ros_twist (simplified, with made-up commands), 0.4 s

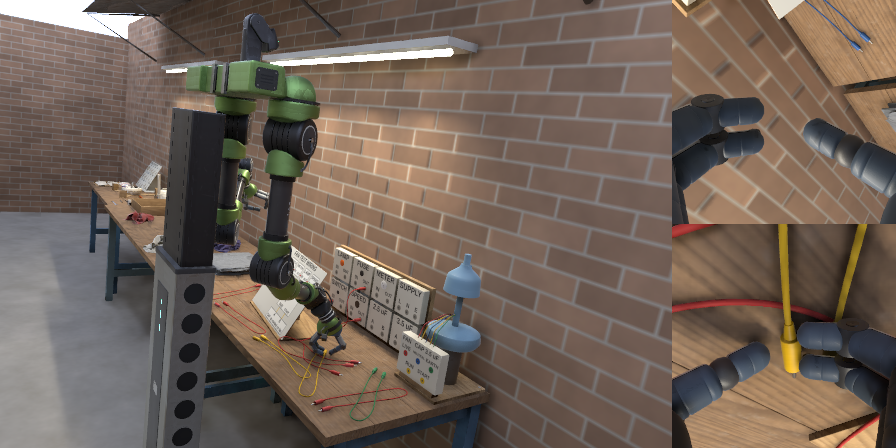R 396 -79 6, 10 13 -99, -77 63 0, 17, tips 0 -17 130, 12 16 130, -12 16 131. L 361 505 419, 75 -1 -66, -48 69 -55, 24, tips 0 21 130, 12 -20 131, -12 -20 131. Base. Camera -567 -1488 808, 54 82 -19, 84 -52 13

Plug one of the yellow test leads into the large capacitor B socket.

right_twist: {linear: {x: 0.026, y: -0.021, z: -0.002}, angular: {x: 0.00, y: 0.00, z: 0.00}}
right_gripper: {position: 0.017}
right_thumb: {thumb_x: 0.000, thumb_y: 0.000, thumb_z: 0.000}
right_index: {index_x: 0.000, index_y: 0.000, index_z: 0.000}
right_middle: {middle_x: 0.000, middle_y: 0.000, middle_z: 0.000}
left_twist: {linear: {x: 0.000, y: 0.000, z: 0.000}, angular: {x: 0.00, y: 0.00, z: 0.00}}
left_gripper: {position: 0.024}
left_thumb: {thumb_x: 0.000, thumb_y: 0.000, thumb_z: 0.000}
left_index: {index_x: 0.000, index_y: 0.000, index_z: 0.000}
left_middle: {middle_x: 0.000, middle_y: 0.000, middle_z: 0.000}
cmd_vel: {linear: {x: 0.000, y: 0.000}, angular: {z: 0.000}}
